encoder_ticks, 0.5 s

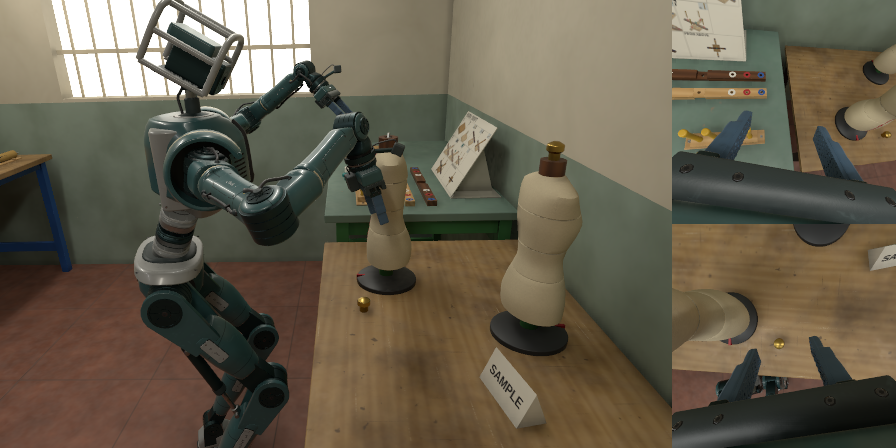R joints 81 73 -60 121 -94 97 46, 421 -320 279, 30 1 -95, -1 -100 -1, 60. L joints 84 66 -49 105 -89 81 9, 516 288 410, 61 -36 -71, -50 -87 1, 76. Torso joints 348. Base. Camera 92 -1274 651, 22 90 -37, 97 -24 -2
2965,2880,1365,3423,979,3151,2571,60,3003,2799,1495,3241,1031,2965,2148,76,348,0,0,2048

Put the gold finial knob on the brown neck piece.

2820,2811,1270,3398,891,3086,2651,60,3003,2799,1494,3241,1031,2965,2149,76,348,0,0,2048
